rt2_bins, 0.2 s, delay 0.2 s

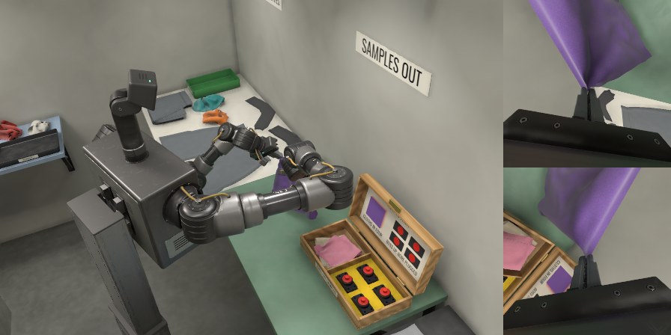R 646 -141 283, 70 12 -70, 47 66 58, 2. L 645 71 279, 70 -11 -71, -47 67 -57, 2. Base. Camera -330 -1037 1376, 47 63 -61, 75 -65 -9

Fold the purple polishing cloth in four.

0 128 128 128 128 128 128 255 128 128 128 128 128 128 255 128 128 128
